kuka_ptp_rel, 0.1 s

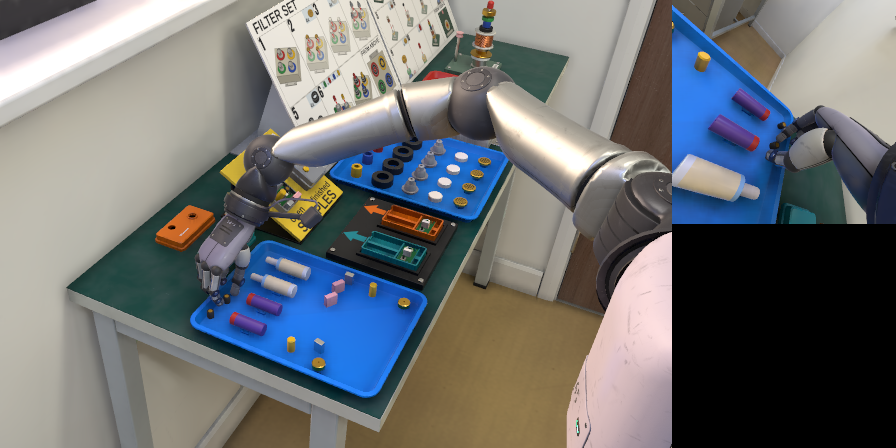R joints 97 52 56 71 -36 -47 -73, 561 -231 18, 0 0 -100, 43 90 0, 7, tips 13 25 105, 13 53 105, 5 36 62, -8 34 56. Torso joints 730. Base. Camera 259 443 697, 17 -78 -60, -96 -26 6

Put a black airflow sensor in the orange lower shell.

GRIP(0.0)
SET_index({index_x 0.5, index_y -1.1, index_z -0.3})
